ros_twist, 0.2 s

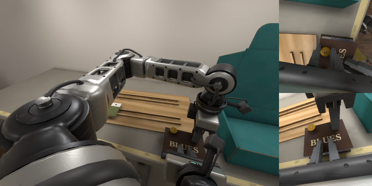R 303 159 57, 63 53 -56, 64 -77 -1, 16. L 379 175 58, 0 0 -100, -83 -56 0, 25. Base. Head 57 34. Camera 88 74 391, 45 69 -56, 84 -55 0

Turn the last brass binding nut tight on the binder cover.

right_twist: {linear: {x: 0.000, y: 0.000, z: 0.000}, angular: {x: 0.00, y: 0.00, z: 0.00}}
right_gripper: {position: 0.016}
left_twist: {linear: {x: 0.000, y: 0.000, z: 0.000}, angular: {x: 0.00, y: 0.00, z: -2.21}}
left_gripper: {position: 0.020}
cmd_vel: {linear: {x: 0.000, y: 0.000}, angular: {z: 0.00}}
head: {pan: 0.00, tilt: 0.00}
